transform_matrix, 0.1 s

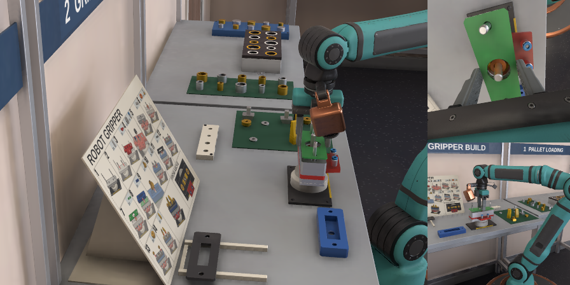R 350 102 120, 0 0 -100, -99 16 0, 55. Camera 729 1506 798, -9 -90 -43, -100 9 3
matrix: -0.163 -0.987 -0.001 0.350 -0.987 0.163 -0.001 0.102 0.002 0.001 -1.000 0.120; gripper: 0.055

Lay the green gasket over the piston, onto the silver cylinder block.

matrix: -0.159 -0.987 -0.002 0.350 -0.987 0.159 -0.001 0.102 0.001 0.002 -1.000 0.113; gripper: 0.045
